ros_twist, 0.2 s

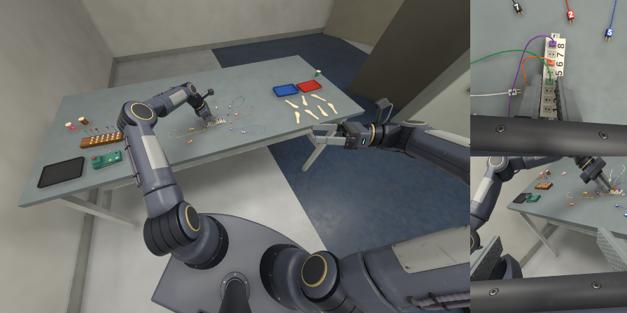R 451 -124 1141, -3 97 -23, 90 -7 -42, 110. L 651 352 887, 27 -38 -89, -80 -60 2, 16. Camera 41 23 1519, 53 17 -83, 31 -95 0

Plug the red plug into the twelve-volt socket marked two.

right_twist: {linear: {x: -0.001, y: 0.002, z: 0.001}, angular: {x: 0.00, y: 0.00, z: 0.00}}
right_gripper: {position: 0.110}
left_twist: {linear: {x: 0.007, y: -0.024, z: 0.122}, angular: {x: 0.13, y: 0.15, z: 0.17}}
left_gripper: {position: 0.016}
